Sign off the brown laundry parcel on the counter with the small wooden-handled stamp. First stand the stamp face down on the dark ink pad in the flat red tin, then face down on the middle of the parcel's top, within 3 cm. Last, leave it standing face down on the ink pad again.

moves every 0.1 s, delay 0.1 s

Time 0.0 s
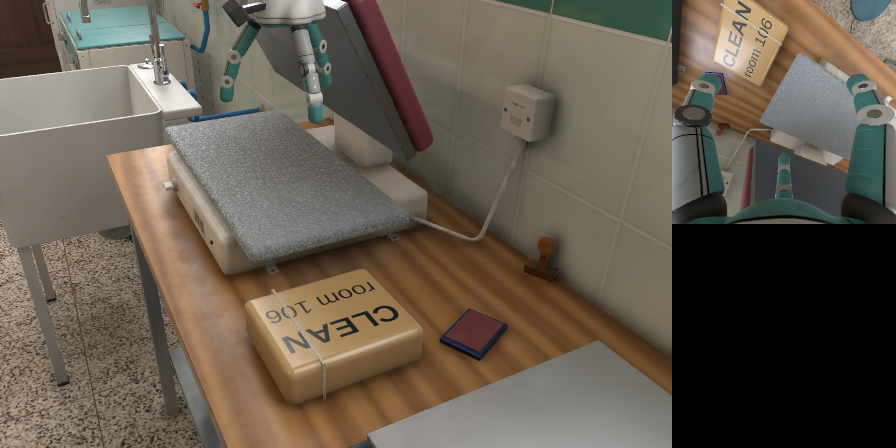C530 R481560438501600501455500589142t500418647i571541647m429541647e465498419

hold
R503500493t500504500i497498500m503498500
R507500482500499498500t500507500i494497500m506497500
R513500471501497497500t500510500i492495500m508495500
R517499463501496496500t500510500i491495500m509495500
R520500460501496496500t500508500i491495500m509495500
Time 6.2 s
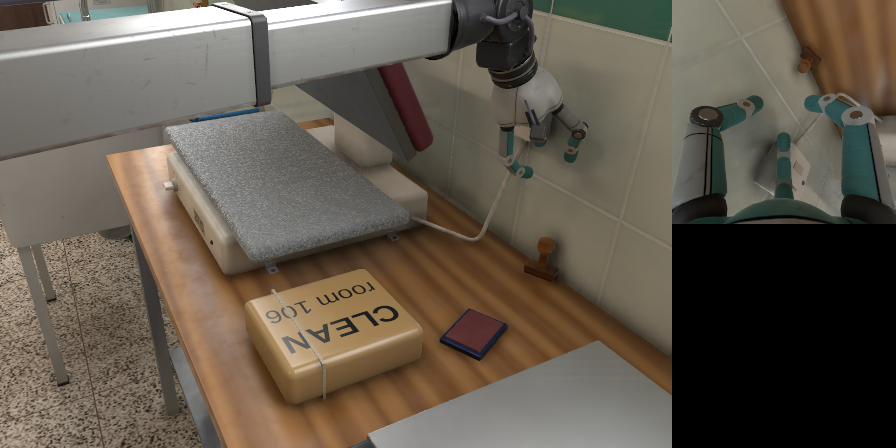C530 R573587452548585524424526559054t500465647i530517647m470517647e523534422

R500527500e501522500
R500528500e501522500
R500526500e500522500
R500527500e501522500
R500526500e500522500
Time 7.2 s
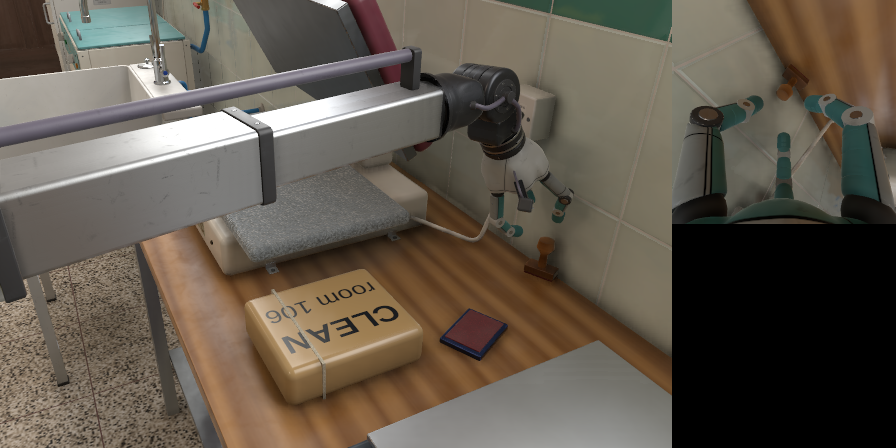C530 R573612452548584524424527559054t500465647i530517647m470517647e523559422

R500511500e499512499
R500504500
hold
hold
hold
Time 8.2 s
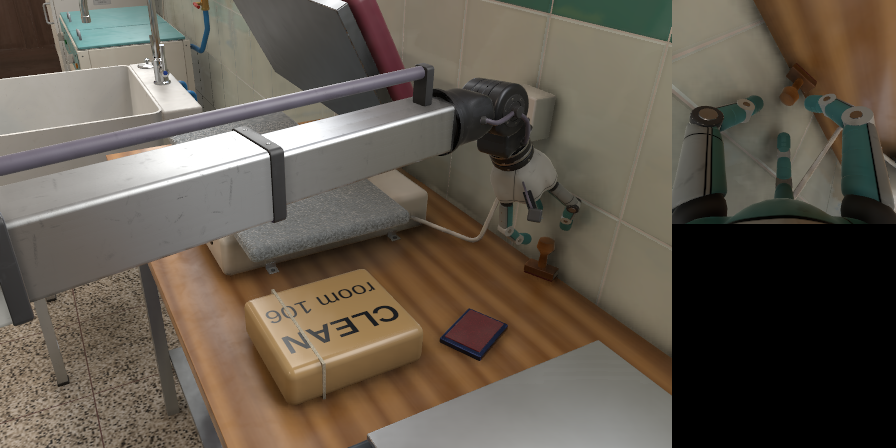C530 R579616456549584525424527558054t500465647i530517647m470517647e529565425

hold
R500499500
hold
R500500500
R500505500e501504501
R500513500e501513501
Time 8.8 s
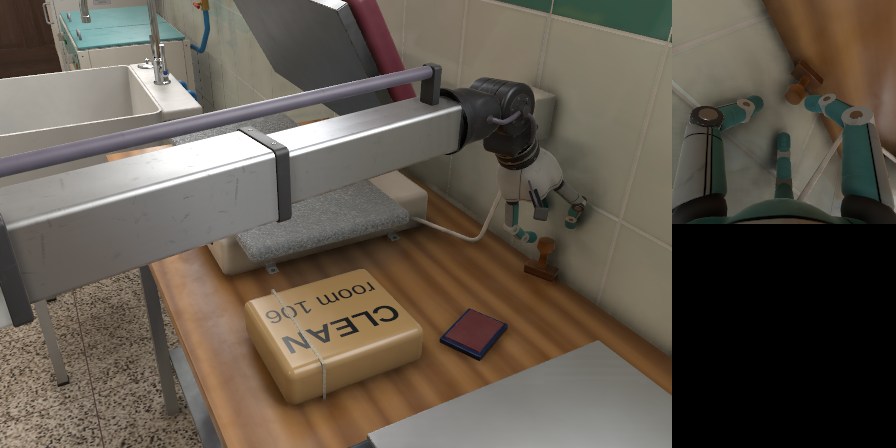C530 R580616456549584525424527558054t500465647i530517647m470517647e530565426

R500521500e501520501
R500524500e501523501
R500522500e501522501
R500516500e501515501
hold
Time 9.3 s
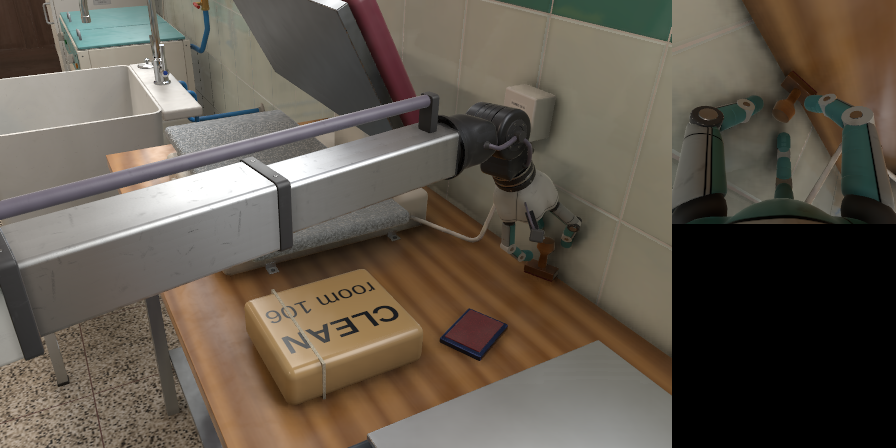C530 R580627456549584525424527558054t500465647i530517647m470517647e530576426

hold
Ri499500500m501500500
R501500500t500501500
R502500500t500506499i492496498m508496498
R503500500t500501500i499499500m501499500
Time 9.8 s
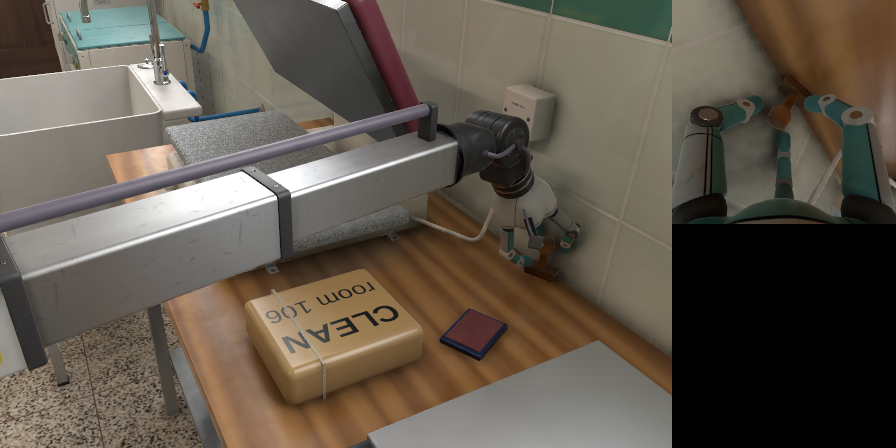C530 R580628456549584525424527558053t500466647i530517647m470517647e530576426

R503500501t500503500i497498500m503498500
R502500501t500504501i497498501m503498501
R502500500t500505500
Rt500502499i498499499m502499499
Rt500509497i489494496m511494496
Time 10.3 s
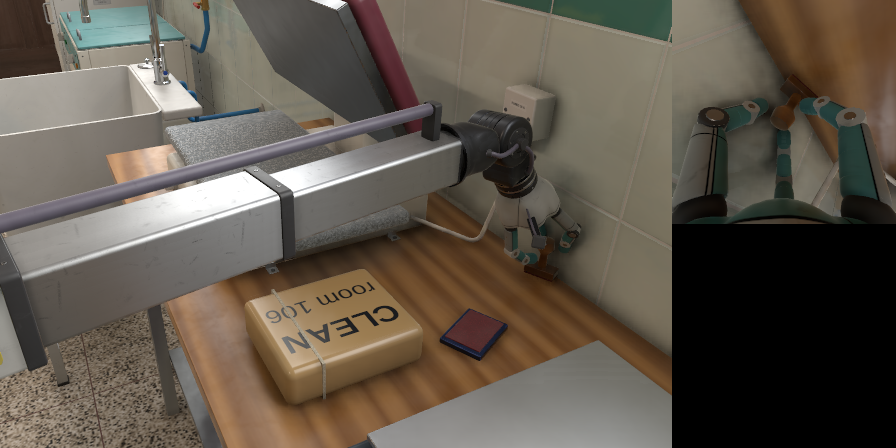C530 R582628456549584525424527558040t500472647i524514647m476514647e532576426

Rt500501500i499499500m501499500
Rt500503499i496498499m504498499
Rt500498502i503501502m497501502
R499499500t500500501i499500500m501500500
R499499500500500499500t500503499i495497498m505497498
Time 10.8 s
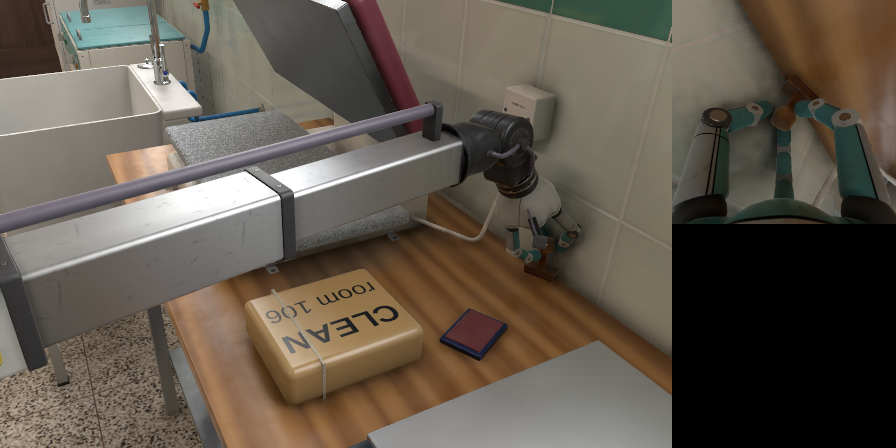C530 R581628456549584525424527558032t500475646i520512646m480512646e531576426

Rt500502500i499500501m501500501
R500499500t500504500i498499501m502499501
Ri503502502
Rt500504500m503498500
Rt500499500m501499500
Rt500502499i495497498m504498498
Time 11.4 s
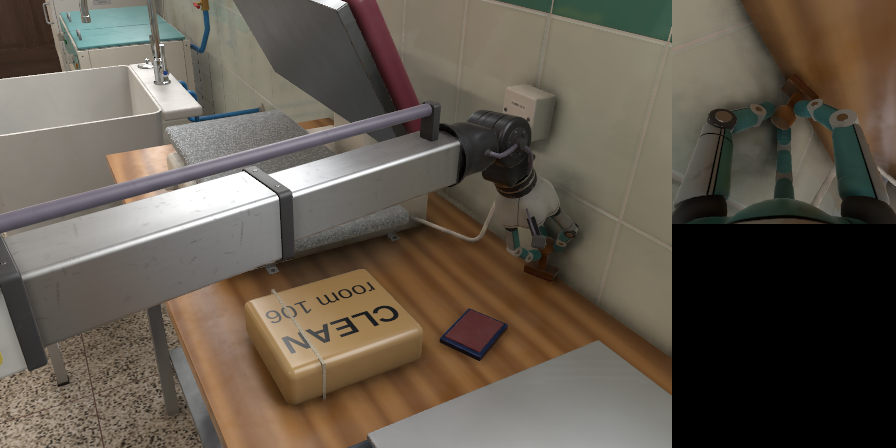C530 R581627456550583525424528558026t500480646i520512647m483510647e531576426

Rt500505497i491494496m507496496
Rt500506498
Rt500506498i492495497m507496497
Rt500506498i491495496
Rm507495497
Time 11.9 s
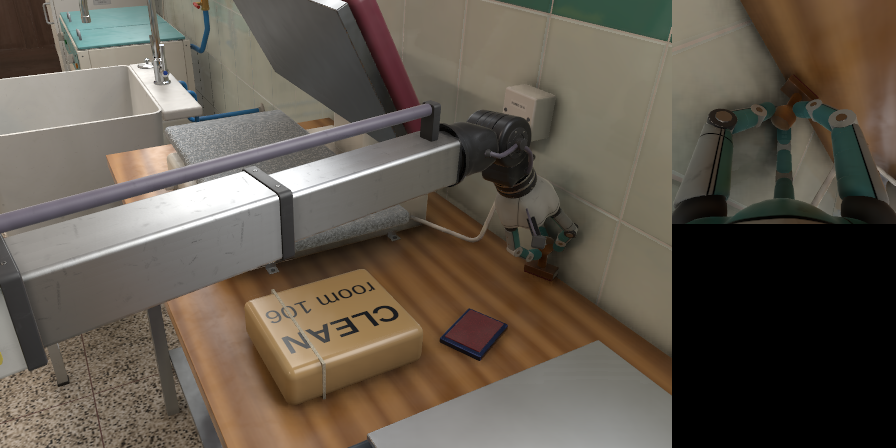C530 R581627456550583525424528558023t500480646i517510646m485509645e531576426

hold
R500499500
R500494500e500495500
R500487500e500488500
R500482500e500483500
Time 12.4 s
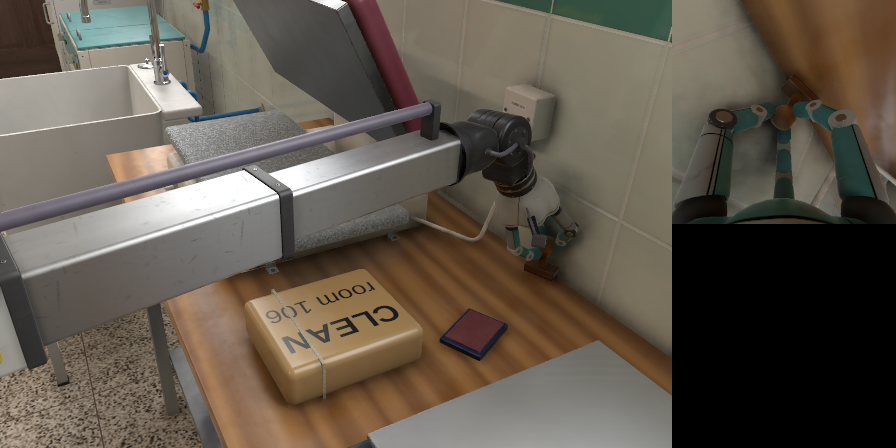C530 R581627456549583525424528558023t500480646i517510646m484509645e531575426

R500483500e500484500
R500490500e500490500
hold
hold
hold
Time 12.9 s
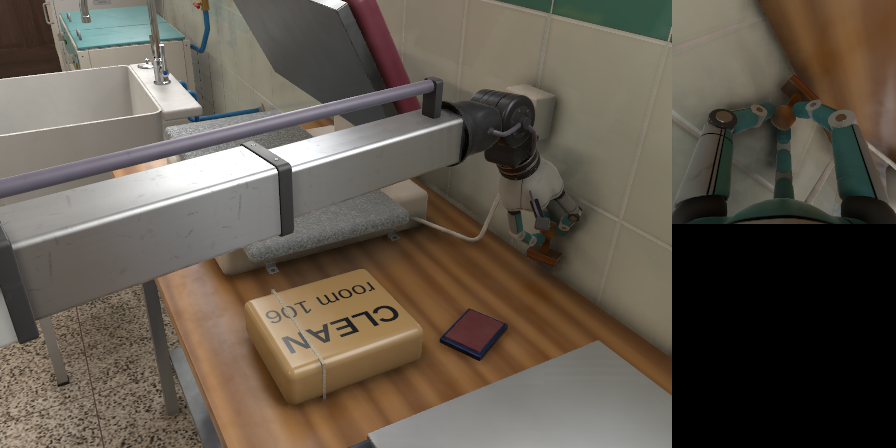C530 R581620457549583525424528558023t500480646i517510646m484509645e531569426

hold
R491500490
R481500479
R473499470
R470500466
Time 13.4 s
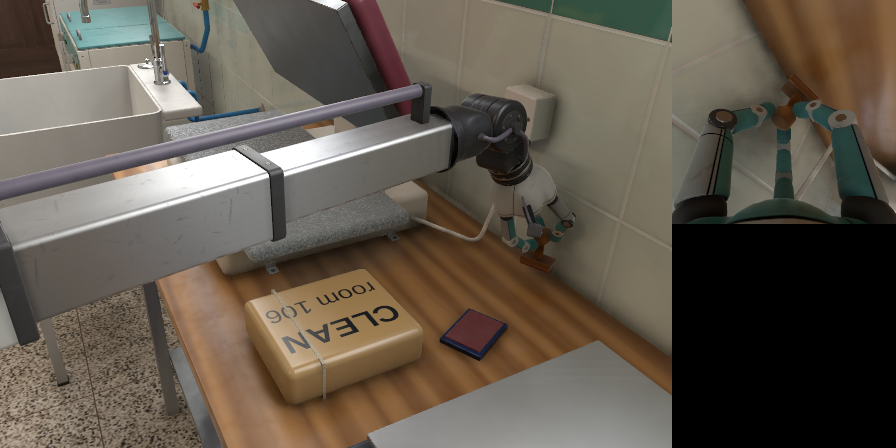C530 R576620451549583525424528558023t500480646i517510646m484509645e527569422

R468500464
R467500464
R467500464i493494497m507496497
R467500463
R467500463
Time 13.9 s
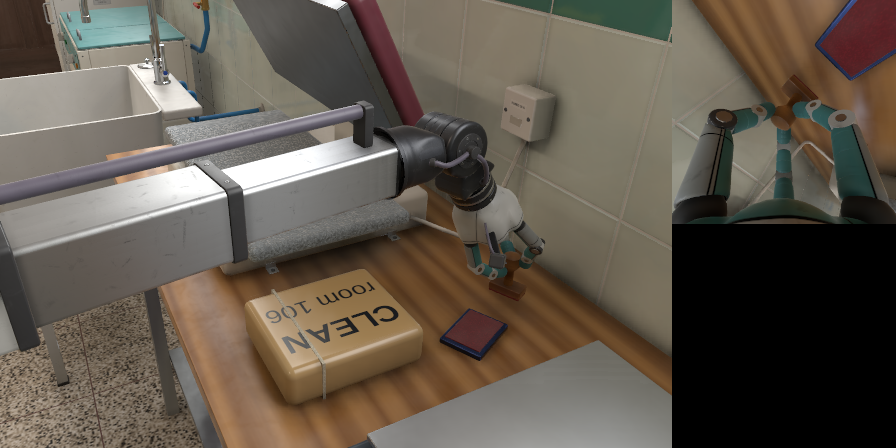C530 R557620429550583525424528558023t500480646i517510646m484509645e506569400

R469500465
R474500472500501500500
R481500479
R491500489
hold
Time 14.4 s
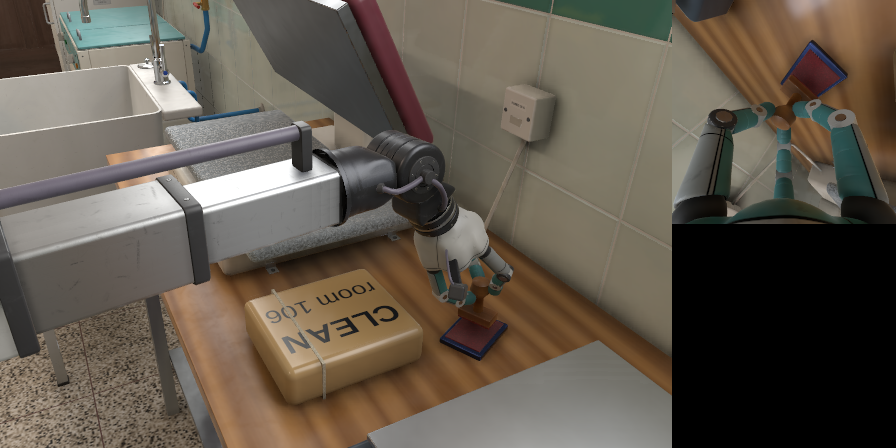C530 R545620416550583525424528559023t500480646i517510646m485509645e493569387

hold
R500500500
R500501500
R500505500e500505499
R500511500e500511499
R500514500e500514499
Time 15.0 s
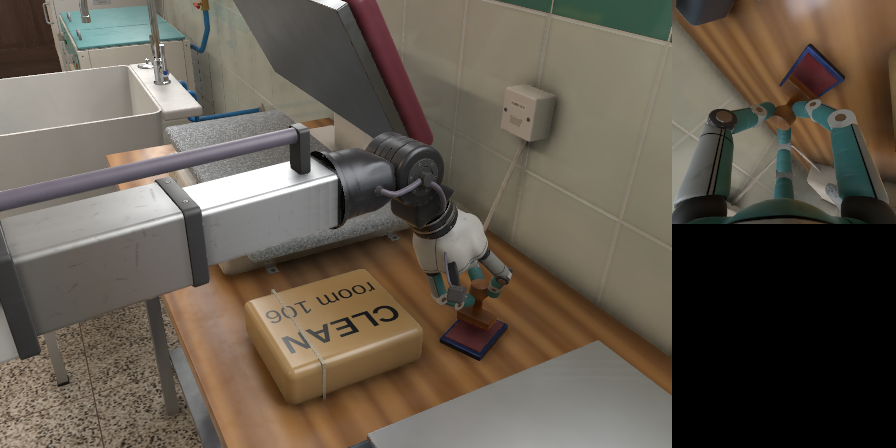C530 R545621416550583524424528559023t500480646i517510646m485509645e494570387

R500511500e500511499
Rt500507497i492495496
Rt500508497i491495496m508495496
Rt500509496i491495496m509494496
Rt500511496i490494495m511493495
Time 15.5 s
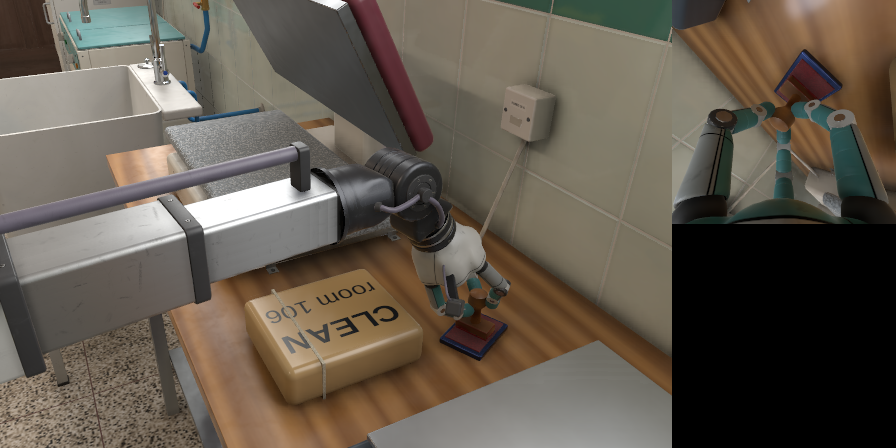C530 R545625416550583525424528559022t500480646i516509646m484509645e494574387

Rt500507497i493496497m507495497
Rt500504498i496498498m504497498
Rt500501500i499499500m501500500
Rt500499500i501500500m500501500
hold
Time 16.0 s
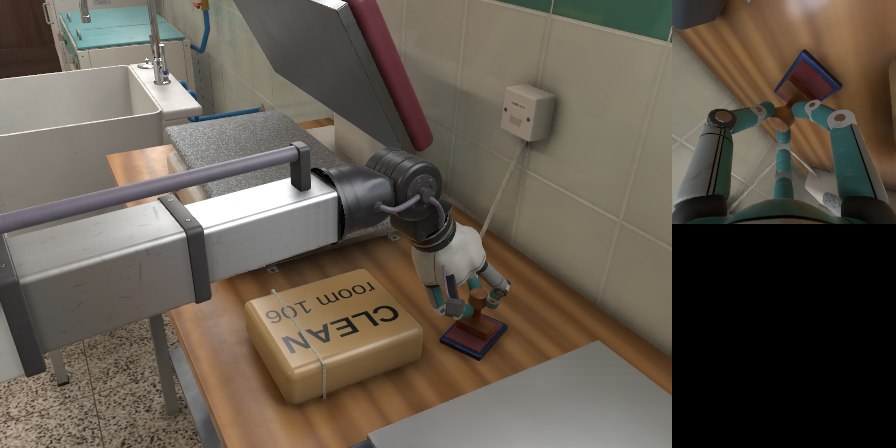C530 R545625416550583525424528559024t500479646i517509646m483509646e494574387

Ri501500500m499500500
Rt500499500i501501500
Rt500497500i503502500m497501500
hold
Rt500499500
Rm499501500
Ri501501500m498502500
Rt500499500
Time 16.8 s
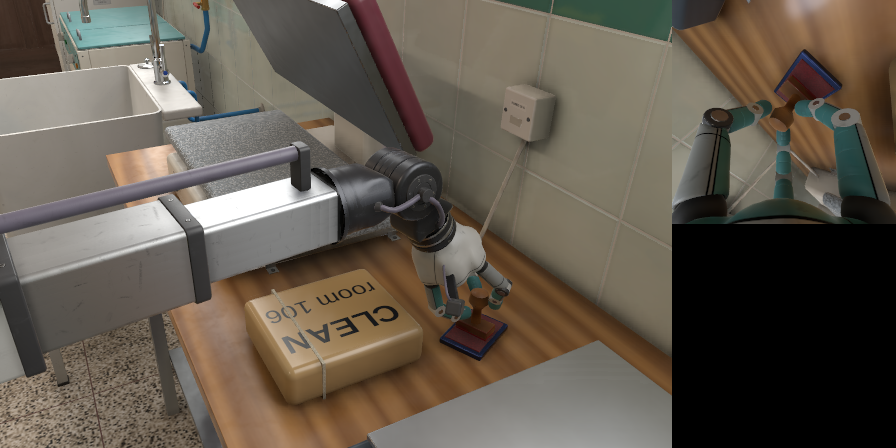C530 R545625416550583525424528559031t500476646i521512646m480511646e494574387

Ri501501500
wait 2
R500498499501500499500
R500497499502500497500t500501500m501500500
R500497499t500505500i497498500m504498500
hold
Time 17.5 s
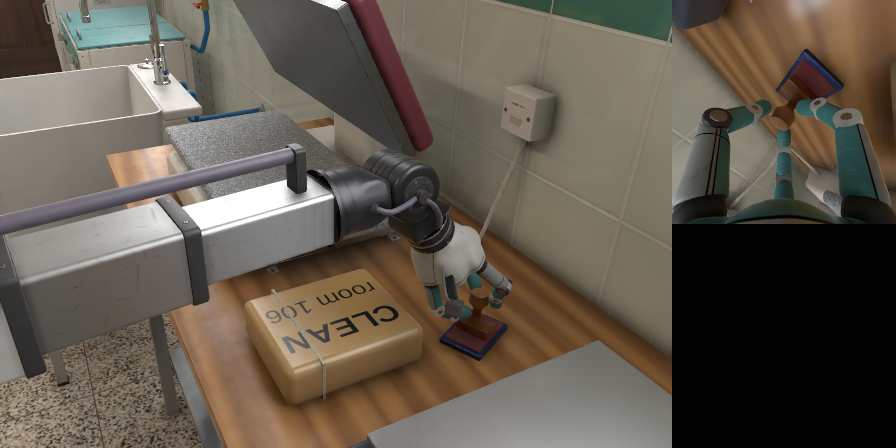C530 R545624416552581526425529560033t500475646i521512646m479512646e493574386

R500499500t500505500i497498500m504498500
Rt500505500i497498500m504498500
Rt500499500i497498500m499500500
Rt500499500i496498501m499500500
Rt500504498i497499499m505497498
Rt500509497i493496496m510494496
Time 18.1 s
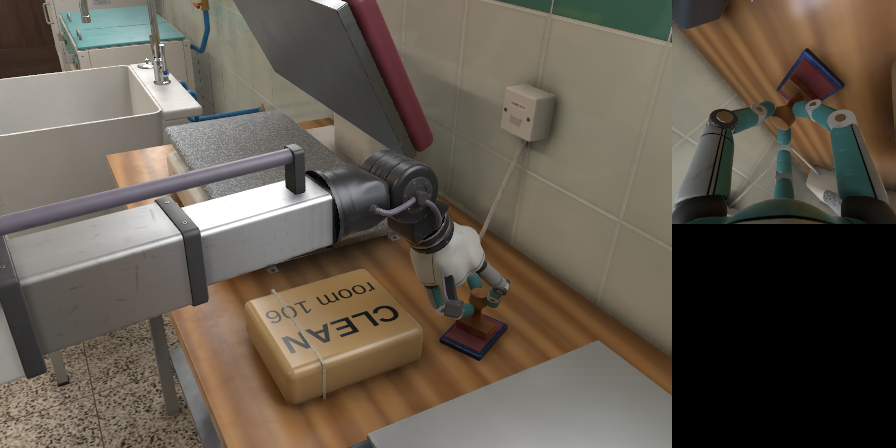C530 R545624416552581526425529560026t500479647i517510647m481511647e492574386

Rt500510497i492495495m511493495
hold
Rt500508497
hold
Ri492496496
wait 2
R500494500e500494499
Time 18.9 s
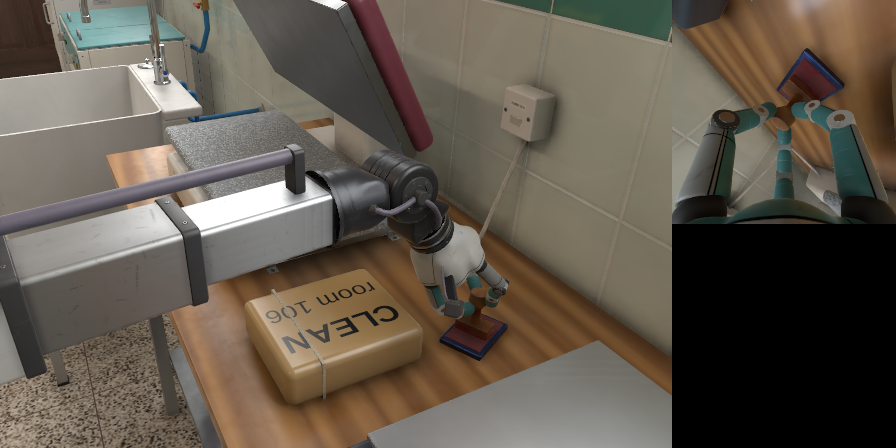C530 R545624416552581526425529560022t500481647i516509646m483511647e492574386

R500486500e500486499
R500478500e499480499
R500473500e497478498
R500472500e497477498
R500474500e498478499
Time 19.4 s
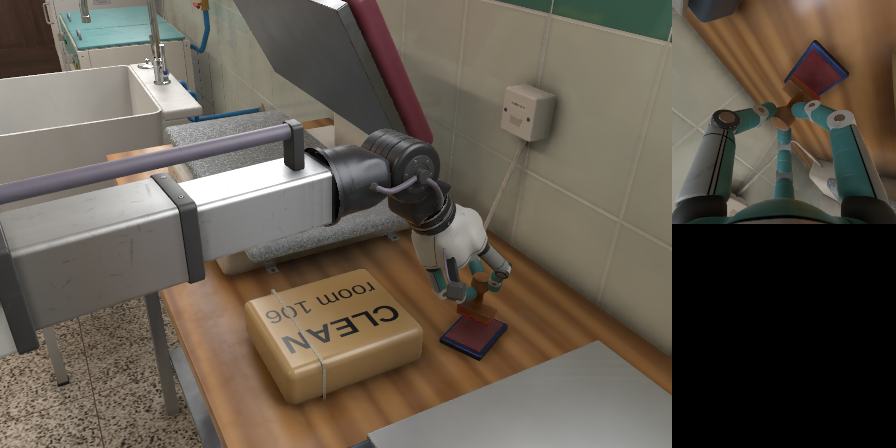C530 R545617416553581526425529560022t500481647i516509646m483511647e492567386

R500480500e502478500
R500489500e502487500
hold
hold
hold
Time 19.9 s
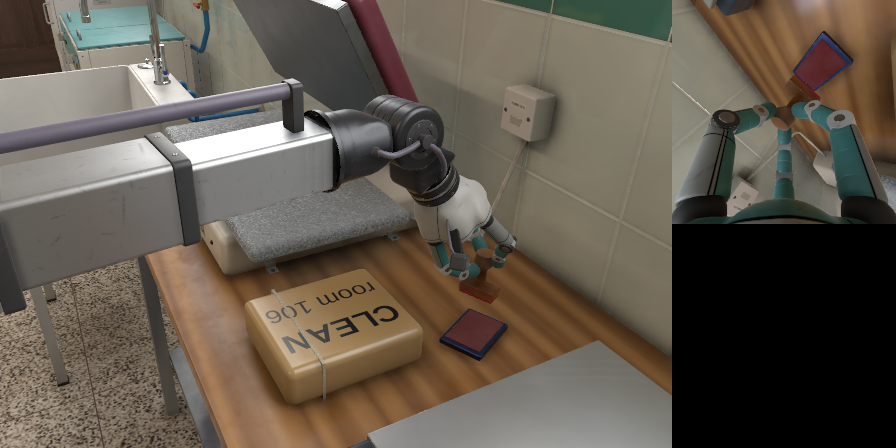C530 R545609416552581526425529560022t500481647i516509646m483511647e492558386

hold
R487499498500499500500
R473499497500498500500
R461499495500498500500
R456500495500498500500t500508496i493497497m510493495
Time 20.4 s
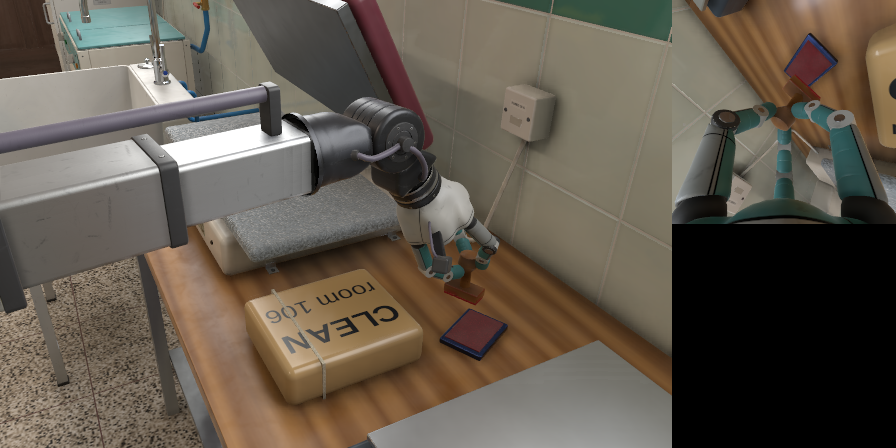C530 R538608415552581527424529558022t500481647i516509646m483511647e487559385

R453500495500498500500
R453500494500497500500
R453500494
R453500494500498500500
R453500495500497500500
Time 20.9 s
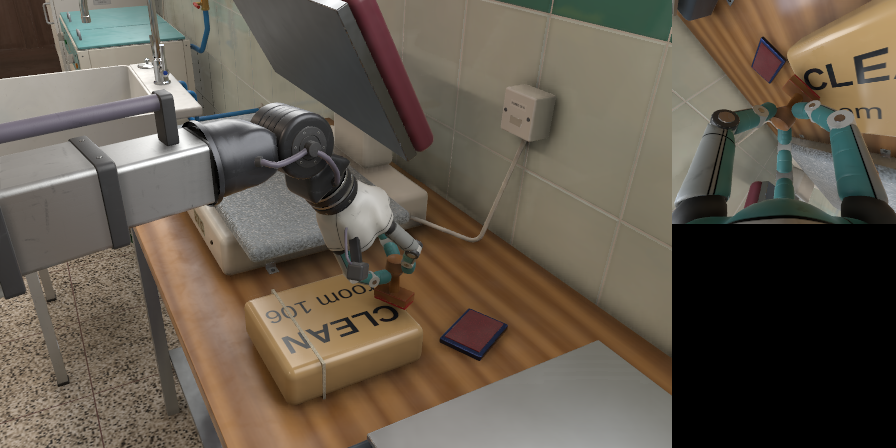C530 R510608412551581529422529555022t500482646i516510646m483511647e459559378

R455500495
R463500496500498501500
R474501497
R487501499500499500500
hold
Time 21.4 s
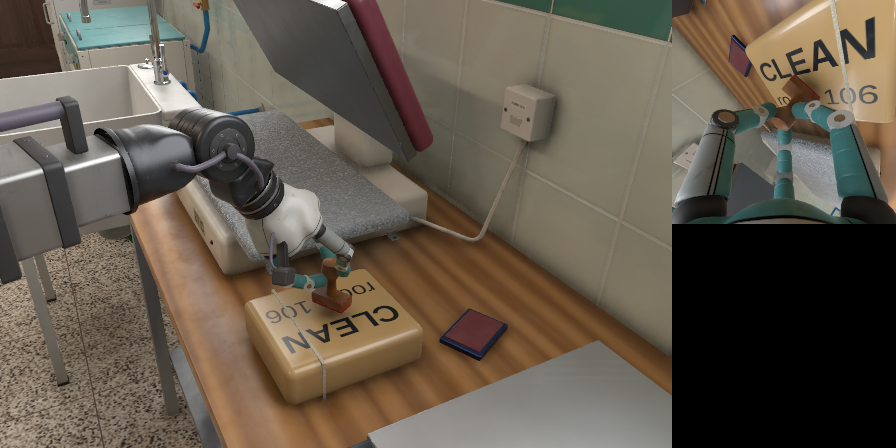C530 R494608410550581531420529553022t500482646i516510646m483511647e445558374

R500500500
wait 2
R500505500e500505500
R500511500e500511500
R500515500m511493495e500514500
R500512500e500511500
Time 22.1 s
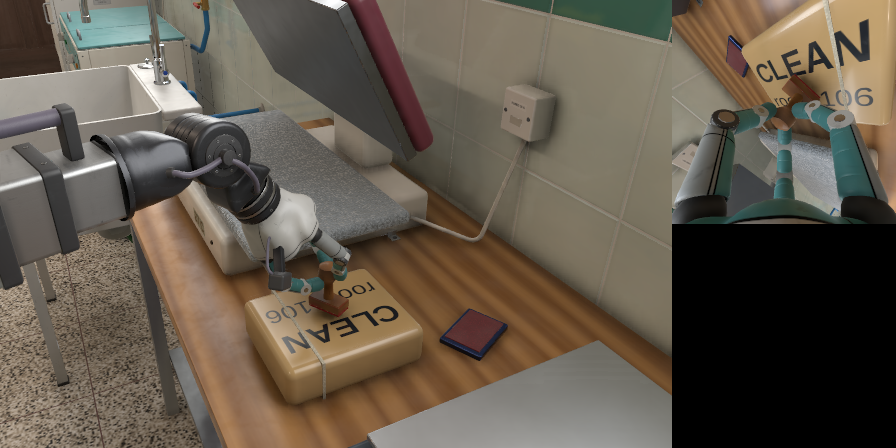C530 R493611410550581531420529552022t500482646i516510646m483511647e444562374

Re500505500
Rt501509496m513492493
Rt501511495i493496497m514492492
Rt501512495i492495497m516491492
hold
R500500500m515491492
hold
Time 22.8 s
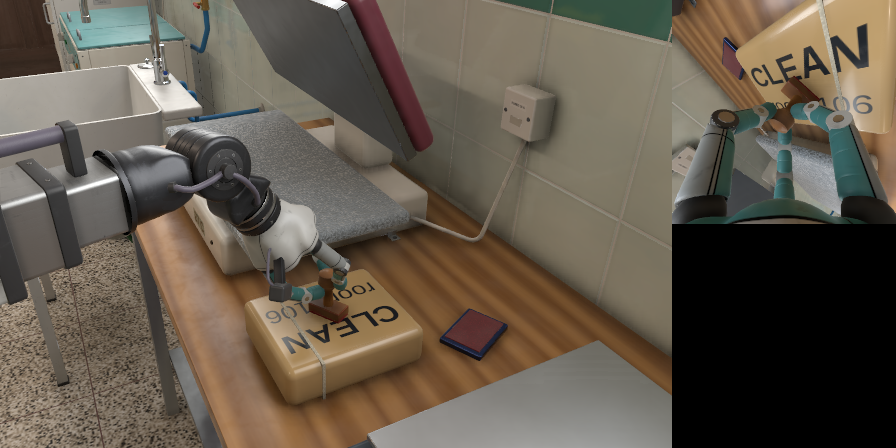C530 R493613410550581531420529553022t500481646i515509646m483511647e444564374

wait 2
Rt500508497i494497498m511493495
Rt500502499i498499499m503498499
Rt500499500i501500500m499500500
hold
Ri501501500m500500499
Rt500499500i501501500m500501500
Rt500497500i503502500m498502500
Rt500496500i503502500m496502500
Ri503502500m497501500
Ri503501501m499500500
Rt500499500i503501501m500499500
hold
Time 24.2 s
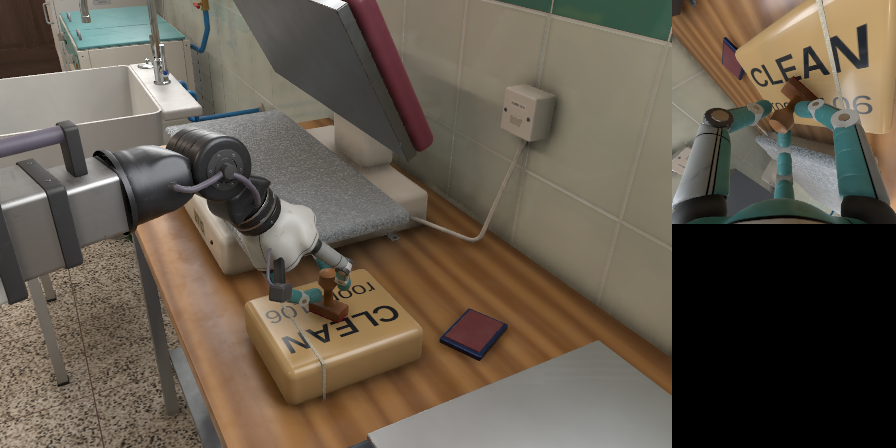C530 R493614410550581531420529552034t500475647i521512647m478513646e444564374

hold
R500498500501500498500
R499496501502500497500t500502500i498499500m501499500
Rt500505500i496497500m504497500
R500499500t500505500i496497500
Rt500505500i495497500m504498500
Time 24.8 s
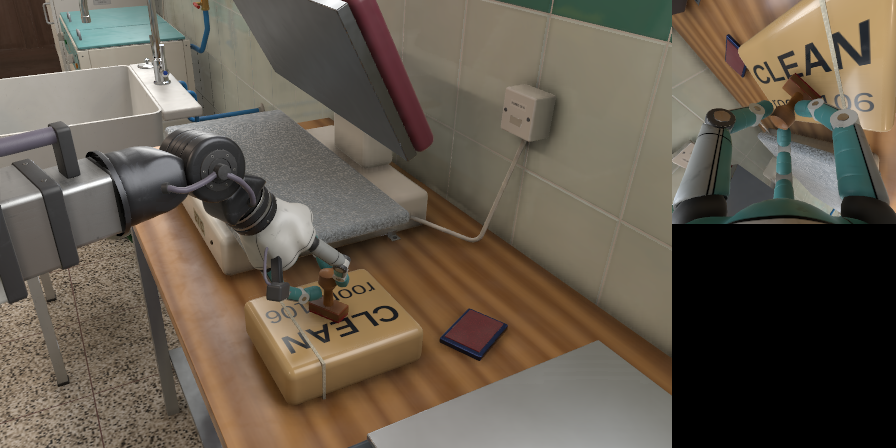C530 R493612411552579532421530553028t500478647i519511647m480511647e443564374

Rt500505500i495497500m504498500
Rt500501499i498499499m501499499
Rt500505497i494496496m506496497
Rt500509495i489493493m511493494
Rt500512495i486492493m514492493
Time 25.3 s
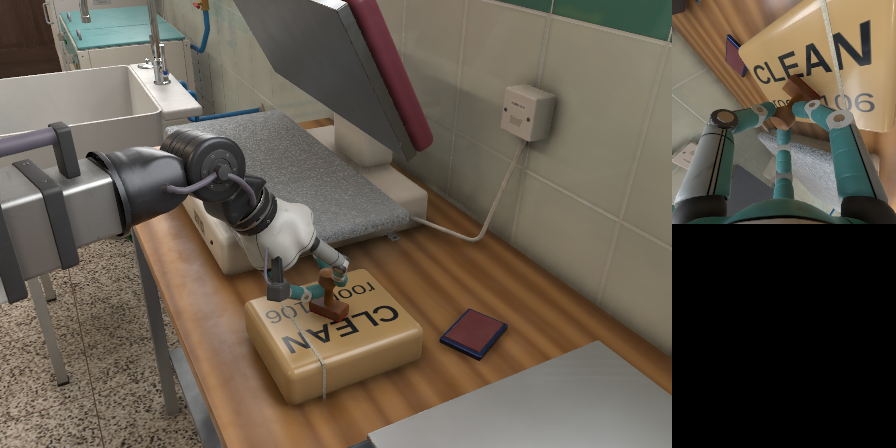C530 R493612410552579532421530553023t500481646i516509646m482510646e443564373

hold
hold
R500498500t500507498i491495496m509494496
R500493500e500493500
R500489500t500507497e500489500
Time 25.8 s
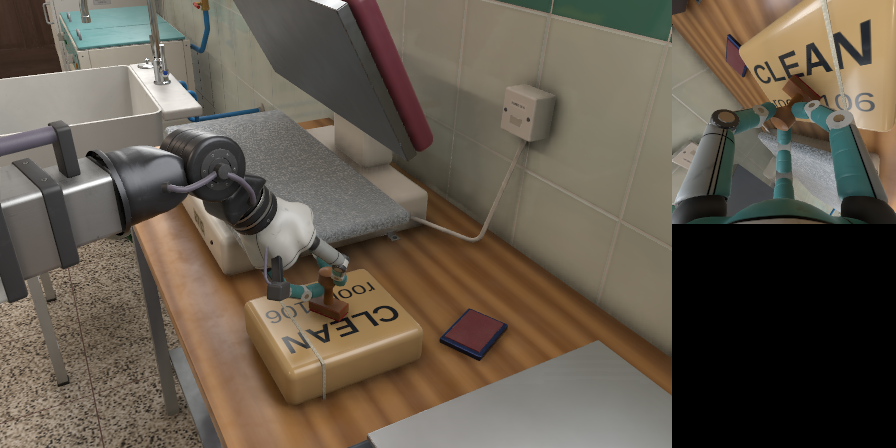C530 R493612411552579532421530553022t500481647i516510646m483510646e443563374

R500489500e500489500
hold
hold
hold
hold
R513500501
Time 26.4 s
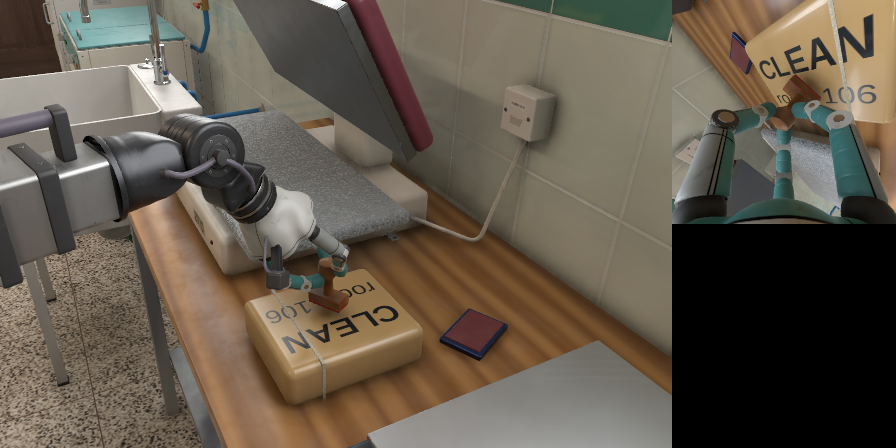C530 R493609411552579532421530553022t500481647i516510646m483510646e443560374

R526500503500501500500
R538500504500502500500
R544500505500502500500
R547500505500503499500
R547500505500503499500
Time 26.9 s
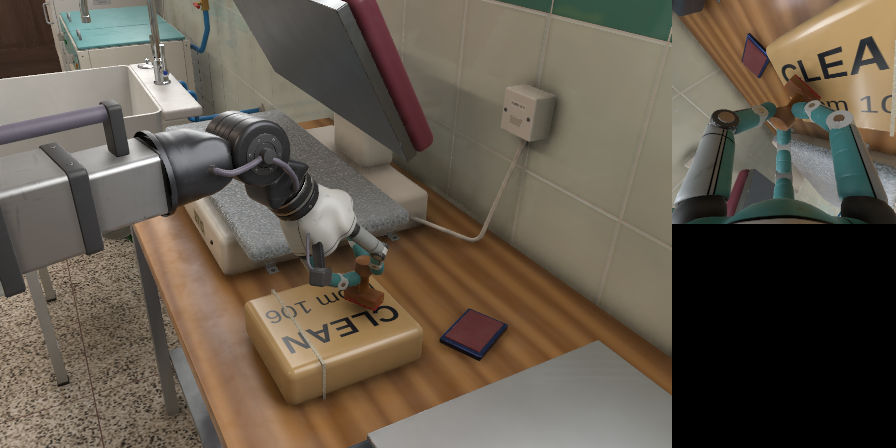C530 R508609412553579531422530555022t500481647i516510646m483510646e456560377

R547499504
R547499504500502500500
R547499505500503500500
R545499505500503500500
R537499504
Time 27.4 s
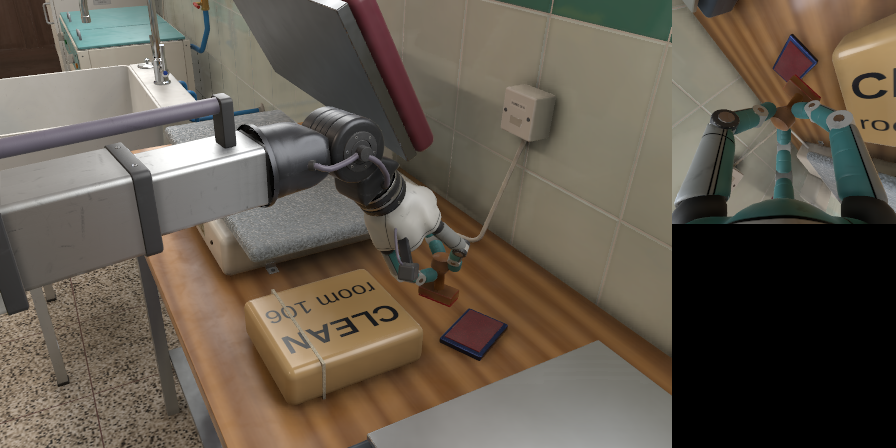C530 R536609415555579528425531559022t500481646i516510646m483510646e484560383

R527499503500501500500
R514498501
Ri492494496
hold
R499500500
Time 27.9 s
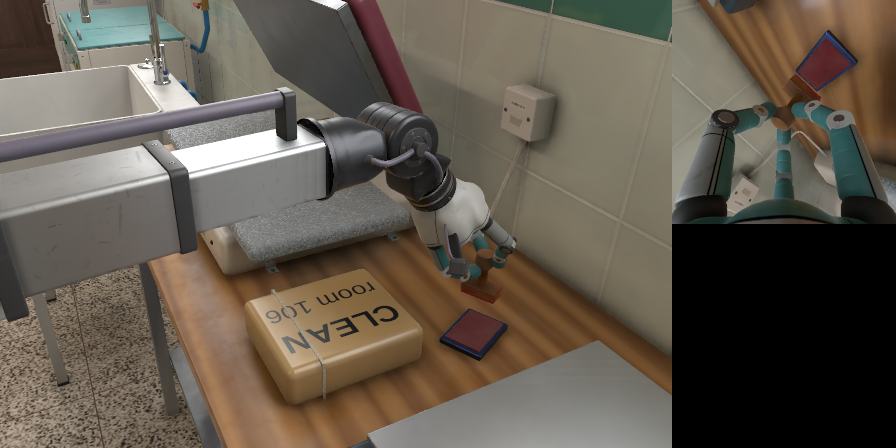C530 R545608416555579528426531560022t500481647i516509646m483510646e491560385

hold
R500505500e499505501
R500513500e499513500
R500521500e501520501
R500526500e502522501
